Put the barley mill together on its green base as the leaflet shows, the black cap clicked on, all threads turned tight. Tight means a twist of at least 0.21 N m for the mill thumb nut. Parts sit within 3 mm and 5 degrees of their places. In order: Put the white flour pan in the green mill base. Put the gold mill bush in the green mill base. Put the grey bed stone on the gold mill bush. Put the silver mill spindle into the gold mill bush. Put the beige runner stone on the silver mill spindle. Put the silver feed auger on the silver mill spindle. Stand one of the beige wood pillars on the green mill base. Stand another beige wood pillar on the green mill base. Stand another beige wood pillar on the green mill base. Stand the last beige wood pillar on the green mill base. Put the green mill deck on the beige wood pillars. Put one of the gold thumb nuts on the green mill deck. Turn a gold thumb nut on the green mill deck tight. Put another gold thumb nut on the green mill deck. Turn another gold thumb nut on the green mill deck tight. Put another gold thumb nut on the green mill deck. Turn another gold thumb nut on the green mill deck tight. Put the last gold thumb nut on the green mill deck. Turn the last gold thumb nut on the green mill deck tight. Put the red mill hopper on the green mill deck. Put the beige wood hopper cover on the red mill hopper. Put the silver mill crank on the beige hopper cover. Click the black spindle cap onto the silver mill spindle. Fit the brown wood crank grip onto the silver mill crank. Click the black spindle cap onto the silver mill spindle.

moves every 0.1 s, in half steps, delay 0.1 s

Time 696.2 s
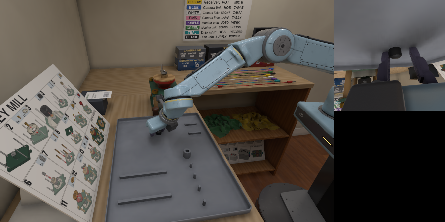C530 R492613402470588537422500438036e577533405

hold
hold
R500500500500500500496
hold
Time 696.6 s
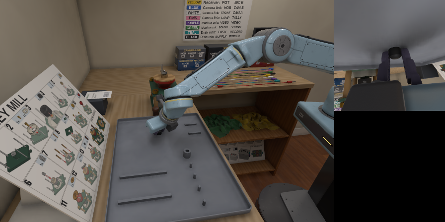C530 R492613402470588537422500438022e577533405

hold
R500486500
R501470502
R501450511
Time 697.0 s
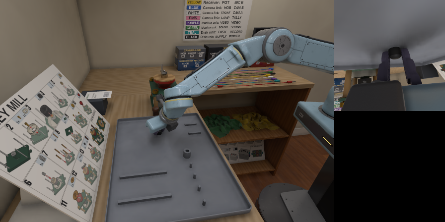C530 R492612402471588537422500437021e577532405

R501438527500498500500
R502432554500492500500e515442549
R503432576500486500500
R505432591499484498500
